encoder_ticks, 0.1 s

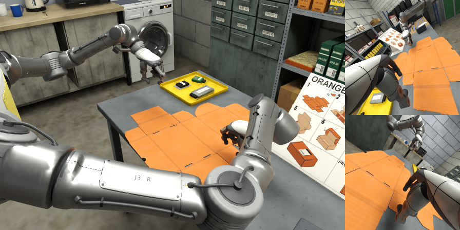R joints 60 47 -53 76 116 -65 -63, 697 -168 50, 0 22 -98, 0 98 22, 26, tips 15 20 122, 17 79 123, 7 46 80, -11 43 71. L joints 37 54 -18 107 89 -74 -21, 640 252 142, 3 -16 -99, -46 88 -16, 26, tips 15 -21 123, 17 -79 123, 6 -47 80, -11 -44 71. Torso joints 671. Base. Camera 155 -675 667, 44 71 -55, 84 -54 -3
2728,2588,1445,2915,3373,1312,1326,26,15,20,122,17,79,123,7,46,80,-11,43,71,2474,2663,1839,3260,3055,1209,1813,26,15,-21,123,17,-79,123,6,-47,80,-11,-44,71,671,0,0,2048

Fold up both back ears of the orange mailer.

2728,2588,1445,2914,3373,1311,1326,27,14,21,123,16,81,124,7,47,80,-11,43,71,2508,2604,1806,3170,3090,1195,1669,27,14,-21,122,16,-81,124,7,-47,80,-11,-44,71,671,0,0,2048
